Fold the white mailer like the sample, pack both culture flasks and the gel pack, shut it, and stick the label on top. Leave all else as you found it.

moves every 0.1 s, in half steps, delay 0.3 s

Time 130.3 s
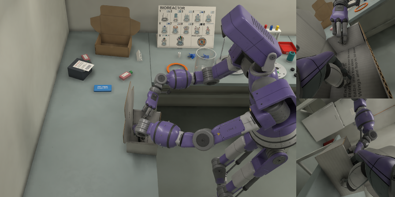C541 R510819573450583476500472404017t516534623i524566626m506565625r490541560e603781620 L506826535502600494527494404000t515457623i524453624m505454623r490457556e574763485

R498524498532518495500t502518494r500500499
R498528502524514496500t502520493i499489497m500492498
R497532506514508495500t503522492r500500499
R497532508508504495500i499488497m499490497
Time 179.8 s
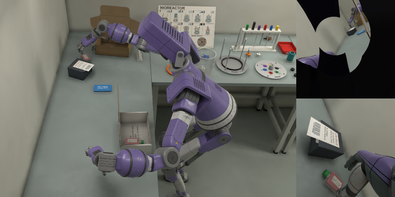C541 R412808713483594530413500451063t515508624i521586625m504586625r488587622e508779695 L458800478491598516552518416096t515512623i521396625m504394625r487393622e534783474

R480564516
R487550511500500502500
R494530503
R500514500
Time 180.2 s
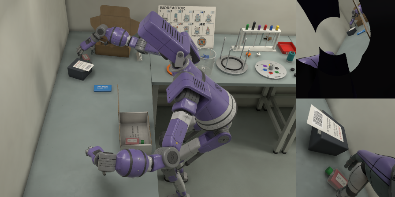C541 R409818715484594530412500452063t515508624i521586625m504586625r488587622e506781692 L458800478491598516552518416096t515512623i521396625m504394625r487393622e534783474

hold
hold
Rt500504500i500497500m500497500r500498500
Rt500510500i500492500m500492500r500492500
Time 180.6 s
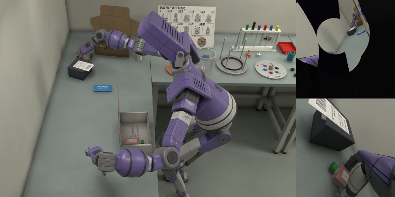C541 R407826717483594530412500452063t515508624i521586625m504586625r488587622e503782689 L458800478491598516552518416096t515512623i521396625m504394625r487393622e534783474

Rt500502500i500496500m500495500r500493500
Rt500506500i500498500m500499500r500494500
Rt500501500i500498500m500498500r500498500
Rt500504500i500495500m500495500r500495500
Rt500504500
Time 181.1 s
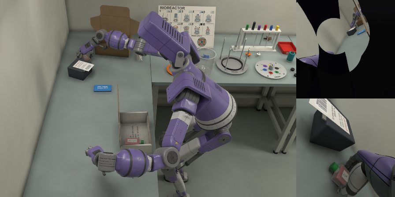C541 R408826717483594530412500452051t515514624i521580625m504580625r488581622e504782689 L458800478491598516552518416096t515512623i521396625m504394625r487393622e534783474

Rt500504500i501495500m500496500
Rt500504500i500498500m500499500r500496500
Rt500508499i500496500m500498500
Rt501513498i500494499m500497499r500498499
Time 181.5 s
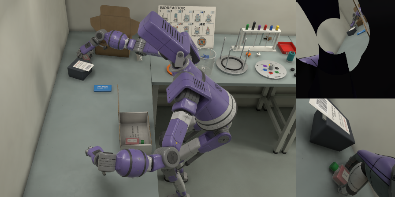C541 R408826717483594530412500452045t515517624i520577625m504576625r488576622e504782689 L458800478491598516552518416096t515512623i521396625m504394625r487393622e534783474

Rr500497499
Rt500514498i500492499m500495499
Rt500513498r500498500
Rm500496499
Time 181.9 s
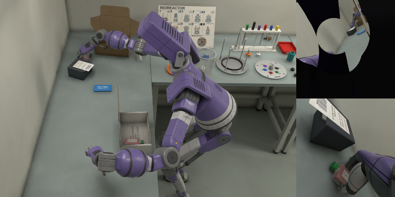C541 R408826717483594530412500452042t515518624i521575626m504575625r488574622e504782689 L458800478491598516552518416096t515512623i521396625m504394625r487393622e534783474

Rt500511498i500494499
Rt500510498m500497499
R500490500t499509499i500495499
R502474500m500498500
R509448493
R519428486
R526422481
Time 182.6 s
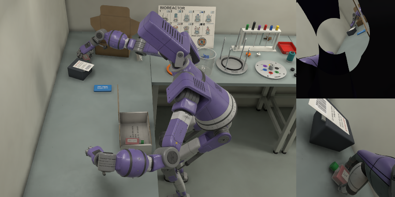C541 R408825717484594530412500452042t515518625i521575625m504575625r488574622e504782690 L458800478492598516552518416096t515512623i521396625m504394625r487393622e534783474

R524426481t500509498i500496499
R517452488t500508499
R506482495
Rt500510498i500495499m500497499
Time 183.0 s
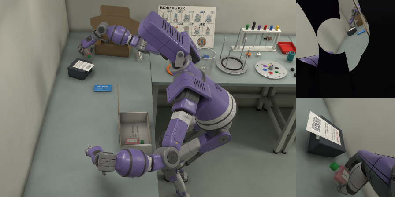C541 R412810714483594530412500452042t515518625i521575625m504575625r488574622e508781694 L458800478491598516552518416096t515512623i521396625m504394625r487393622e534783474

Rt500512498
hold
Ri499494499
Rt500513498i499493499m500496499
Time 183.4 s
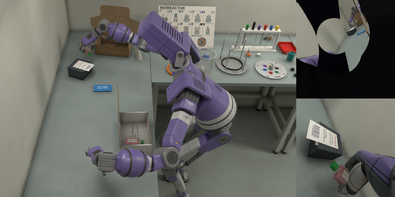C541 R413806713483594530412500453042t515518624i521575625m504575625r488574622e510780696 L458800478492598516552518416096t515512623i521396625m504394625r487393622e534783474

hold
hold
Rr500498499
hold
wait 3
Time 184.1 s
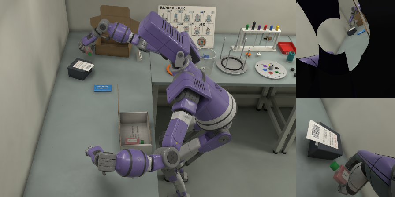C541 R413806713483594530412500452042t515518624i520575625m504575625r487574622e509780696 L458800478491598516552518416096t515512623i521396625m504394625r487393622e534783474

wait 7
Rt499512498r501499500
hold
hold
hold
hold
hold
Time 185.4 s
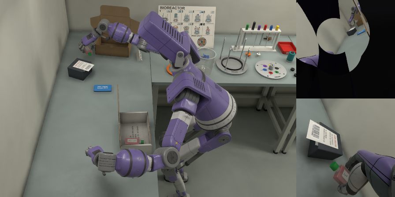C541 R413806713483594530412500452042t515518624i520575625m504575625r488574622e509780696 L458800478491598516552518416096t515512623i521396625m504394625r487393622e534783474

hold
R500496500 L500496500500500502500
R500484500e498488496 L500486500e500492502
R500468500e497474494 L500472500e496478504
R500456500e497462492 L500458500e496466504
R500450500e497458492 L500450500e494460505
R500446500500500502500e497456492 L500448500e494456505
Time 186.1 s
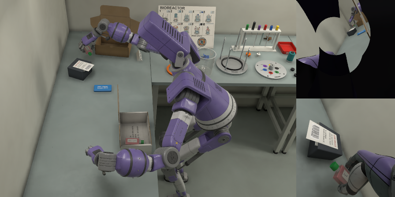C541 R413805713483594530412500452042t515518624i520575625m504575625r488574622e509779696 L458798478491598516552518416096t515512623i521396625m504394625r487393622e534783474

R500450498e497456494 L500452500e498458504
R500456500e497454494 L500456500500500502500e498458504
R500456500e497452492 L500458500e500458504
R500452500e499450492 L500454500e498454504
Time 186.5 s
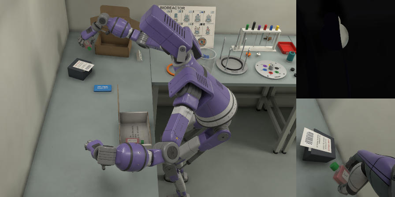C541 R413794713483594530412499452042t515518624i520575625m504575625r488574622e508770694 L458788478491598516552518416096t515512623i521396625m504394625r487393622e533774475

R500454498e499450492 L500454500e498452504
R500456500e499450492 L500456500e498454504
R500458500e499452490 L500460500e501456506
R500460500e499452490 L500462500e499456506
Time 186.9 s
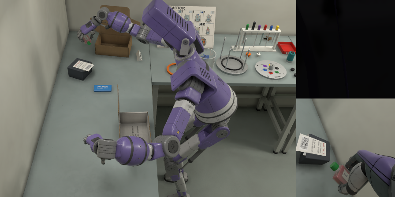C541 R413783713482594530412499452042t515518624i520575625m504575625r488574622e508760693 L458778478489598516551519416096t515512623i521396625m504394625r487393622e532765476

R500464500e501450488 L500462500e499456508
R500470500e501450486 L502468500e501456510
R500480500e500450482 L500480500500500498500e501458512
R502498500500500498500e499470486 L500496500e499476510
